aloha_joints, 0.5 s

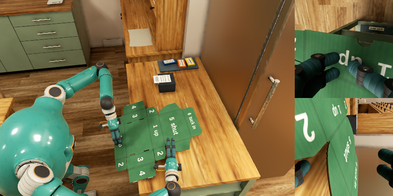R joints 76 49 -31 65 134 -61 -78, 663 -91 924, 17 97 -16, 0 16 99, 90, tips 0 -54 145, 12 53 146, -12 53 146. L joints 96 68 -66 135 78 -62 0, 401 40 853, 15 -47 -87, 8 88 -46, 9, tips 0 13 145, 12 -14 147, -12 -13 147. Torso joints 375. Base. Camera 490 -683 1898, 8 70 -71, 99 -14 -3
[1.679, 1.182, -1.144, 2.361, 1.356, -1.077, -0.009, 0.08, 0.000, 0.013, 0.145, 0.012, -0.014, 0.147, -0.012, -0.013, 0.147, 1.329, 0.852, -0.538, 1.139, 2.347, -1.068, -1.365, 0.71, 0.000, -0.054, 0.145, 0.012, 0.053, 0.146, -0.012, 0.053, 0.146, 0.375, 0.000, 0.000, 0.000]

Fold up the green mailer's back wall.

[1.706, 1.194, -1.119, 2.362, 1.385, -1.088, -0.015, 0.09, 0.000, 0.015, 0.146, 0.012, -0.014, 0.147, -0.012, -0.013, 0.147, 1.339, 0.758, -0.548, 1.162, 2.296, -0.981, -1.347, 0.71, 0.000, -0.054, 0.145, 0.012, 0.054, 0.147, -0.012, 0.053, 0.146, 0.375, 0.000, 0.000, 0.000]
